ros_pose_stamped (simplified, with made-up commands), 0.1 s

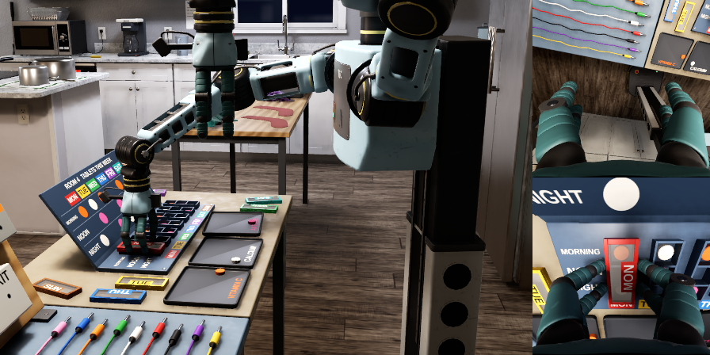R 561 -122 34, -1 1 -100, -17 -99 -1, 38, tips 19 -27 130, 19 28 130, -19 28 131, -19 -27 131. L 358 313 400, 0 0 -100, 0 -100 0, 112, tips 19 66 131, 19 -66 131, -19 -66 131, -19 66 131. Base. Camera 318 1277 572, -3 -96 -26, -100 4 -1
right_pose: {position: {x: 0.5612, y: -0.1223, z: 0.0341}, orientation: {x: -0.996, y: 0.086, z: 0.003, w: 0.003}}
right_gripper: {position: 0.0382}
right_thumb: {thumb_x: 0.0186, thumb_y: -0.0267, thumb_z: 0.1303}
right_index: {index_x: 0.0186, index_y: 0.0277, index_z: 0.1304}
right_middle: {middle_x: -0.0186, middle_y: 0.0276, middle_z: 0.1306}
right_ring: {ring_x: -0.0186, ring_y: -0.0269, ring_z: 0.1306}
left_pose: {position: {x: 0.3583, y: 0.3127, z: 0.3998}, orientation: {x: 1.000, y: 0.000, z: -0.001, w: 0.001}}
left_gripper: {position: 0.1117}
left_thumb: {thumb_x: 0.0186, thumb_y: 0.0661, thumb_z: 0.1310}
left_index: {index_x: 0.0186, index_y: -0.0661, index_z: 0.1310}
left_middle: {middle_x: -0.0186, middle_y: -0.0661, middle_z: 0.1310}
left_ring: {ring_x: -0.0186, ring_y: 0.0661, ring_z: 0.1310}
base: {forward: 0.0000, left: 0.0000, turn_left: 0.000}

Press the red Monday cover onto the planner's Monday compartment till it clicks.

right_pose: {position: {x: 0.5611, y: -0.1222, z: 0.0385}, orientation: {x: -0.996, y: 0.086, z: 0.004, w: 0.004}}
right_gripper: {position: 0.0393}
right_thumb: {thumb_x: 0.0186, thumb_y: -0.0265, thumb_z: 0.1301}
right_index: {index_x: 0.0186, index_y: 0.0278, index_z: 0.1303}
right_middle: {middle_x: -0.0186, middle_y: 0.0278, middle_z: 0.1304}
right_ring: {ring_x: -0.0186, ring_y: -0.0267, ring_z: 0.1304}
left_pose: {position: {x: 0.3582, y: 0.3126, z: 0.3996}, orientation: {x: 1.000, y: 0.000, z: -0.001, w: 0.001}}
